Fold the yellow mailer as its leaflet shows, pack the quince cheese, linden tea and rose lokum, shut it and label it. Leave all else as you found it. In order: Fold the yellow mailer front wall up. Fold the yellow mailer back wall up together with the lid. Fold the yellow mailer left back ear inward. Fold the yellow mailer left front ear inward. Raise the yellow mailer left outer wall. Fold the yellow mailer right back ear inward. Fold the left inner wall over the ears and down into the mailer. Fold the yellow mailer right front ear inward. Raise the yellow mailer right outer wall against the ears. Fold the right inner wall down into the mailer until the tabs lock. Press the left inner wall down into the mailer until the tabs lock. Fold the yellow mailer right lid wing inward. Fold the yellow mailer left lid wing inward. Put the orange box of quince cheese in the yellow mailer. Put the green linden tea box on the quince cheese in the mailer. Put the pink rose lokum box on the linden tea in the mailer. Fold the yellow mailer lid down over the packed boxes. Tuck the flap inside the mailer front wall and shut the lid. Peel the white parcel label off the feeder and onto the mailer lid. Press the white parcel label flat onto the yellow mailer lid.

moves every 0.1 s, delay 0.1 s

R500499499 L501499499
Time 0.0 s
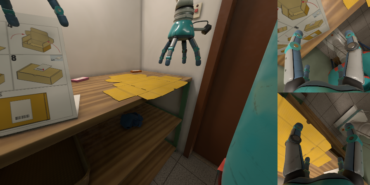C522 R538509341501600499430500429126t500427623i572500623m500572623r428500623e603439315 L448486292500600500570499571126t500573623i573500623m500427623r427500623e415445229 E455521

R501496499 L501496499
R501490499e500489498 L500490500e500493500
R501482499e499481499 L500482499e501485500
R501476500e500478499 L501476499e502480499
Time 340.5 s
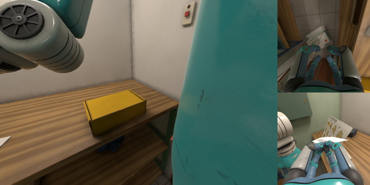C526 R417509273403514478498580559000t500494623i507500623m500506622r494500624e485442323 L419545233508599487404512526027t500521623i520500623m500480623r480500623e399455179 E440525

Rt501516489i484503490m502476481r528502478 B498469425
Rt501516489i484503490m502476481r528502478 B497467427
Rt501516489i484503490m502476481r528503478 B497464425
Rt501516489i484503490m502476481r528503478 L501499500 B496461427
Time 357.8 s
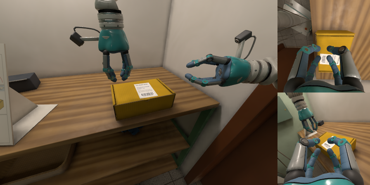C534 R541529316407511534525589539031t500478623i522500623m500522623r478500623e616467259 L483532318500600500411500545027t500520623i520500623m500480623r480500623e425439303 E513533

done
